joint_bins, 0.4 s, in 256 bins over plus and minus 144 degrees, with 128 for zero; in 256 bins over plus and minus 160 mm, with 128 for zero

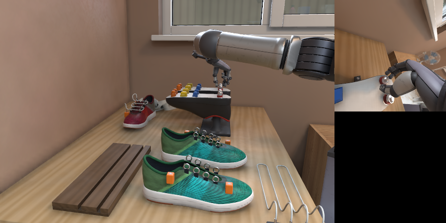R joints 107 65 -102 76 50 -71 65, -144 -612 171, 1 0 -100, -94 34 -1, 25, tips 12 20 104, 20 58 106, 5 58 105, -9 34 52. Torso joints 747. Base. Camera 855 112 382, -66 -70 -27, -73 68 0

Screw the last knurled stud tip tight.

146 121 121 142 143 150 81 42 128 132 128 127 121 128 129 124 128 128 128 129 128 128 128 128
